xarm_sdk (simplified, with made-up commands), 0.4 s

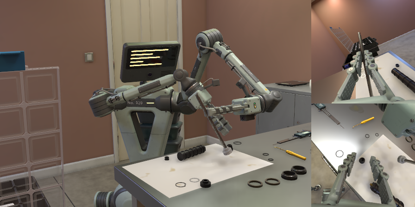R 413 409 82, 9 65 -76, 99 -14 0, 43. L 570 380 173, 66 -75 -2, -73 -65 -21, 9. Camera 1610 503 402, -94 -27 -19, -27 96 -3
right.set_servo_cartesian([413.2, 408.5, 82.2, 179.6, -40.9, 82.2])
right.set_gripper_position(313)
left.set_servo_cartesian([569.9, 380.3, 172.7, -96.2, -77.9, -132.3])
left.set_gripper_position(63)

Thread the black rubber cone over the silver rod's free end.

right.set_servo_cartesian([414.5, 411.9, 82.2, 179.9, -41.1, 82.0])
left.set_servo_cartesian([567.5, 380.3, 175.8, -86.1, -77.7, -142.8])
left.set_gripper_position(0)
